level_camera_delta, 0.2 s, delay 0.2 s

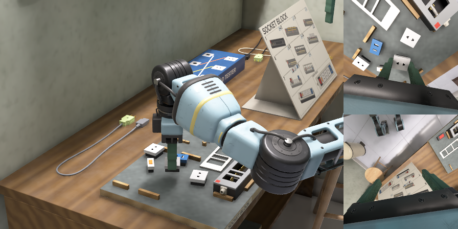R 474 409 1512, 0 100 0, -85 0 -52, 110. L -2 656 1155, -1 100 2, -1 2 -100, 41. Base. Camera 733, 0 42 91, 100 0 0

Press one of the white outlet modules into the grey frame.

R500500500 L553481501500462500488 B500500500
